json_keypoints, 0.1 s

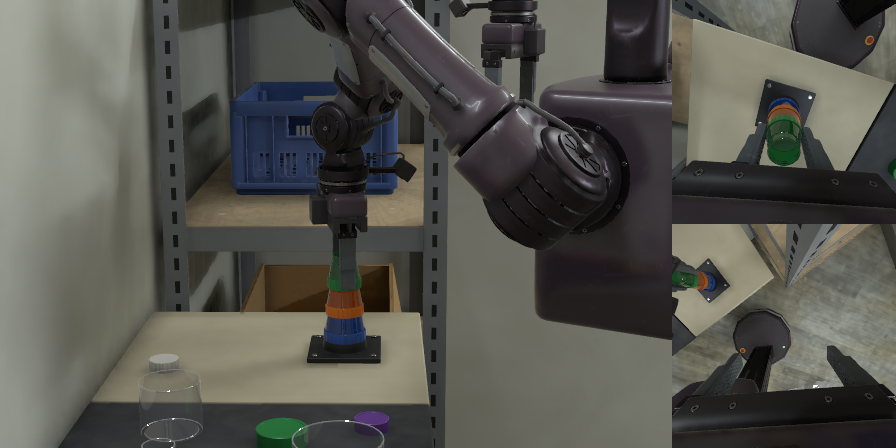R 301 -225 323, 0 0 -100, 0 -100 0, 110. L 437 17 109, 0 0 -100, -65 76 0, 45. Base. Camera -328 1260 504, 52 -83 -21, -85 -53 -1
{"right": {"points": [301.2, -225.5, 443.4, 301.0, -160.2, 323.6, 300.8, -290.2, 323.2]}, "left": {"points": [437.1, 17.3, 229.2, 415.9, 41.2, 109.1, 458.0, -7.8, 109.3]}, "base": [0.0, 0.0, 0.000]}

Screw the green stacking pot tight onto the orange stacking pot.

{"right": {"points": [301.1, -225.4, 443.1, 300.9, -160.2, 323.3, 300.9, -290.2, 323.0]}, "left": {"points": [437.5, 17.8, 228.7, 430.1, 44.0, 108.6, 443.7, -9.1, 108.7]}, "base": [0.1, 0.0, 0.000]}
